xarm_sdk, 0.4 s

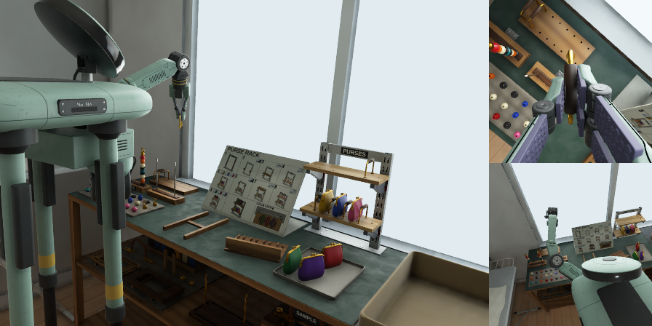R 798 180 1165, 30 17 -94, 51 -86 0, 10. Base. Camera -549 -852 1354, 87 45 -23, 47 -88 6
arm.set_servo_cartesian([798.1, 180.0, 1165.2, 179.7, -20.0, 30.5])
arm.set_gripper_position(70)
base.move(0.0, 0.0, 0.0)

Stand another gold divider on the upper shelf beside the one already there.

arm.set_servo_cartesian([798.1, 178.9, 1165.6, 179.9, -20.1, 30.5])
arm.set_gripper_position(0)
base.move(4.1, -22.1, -9.3)
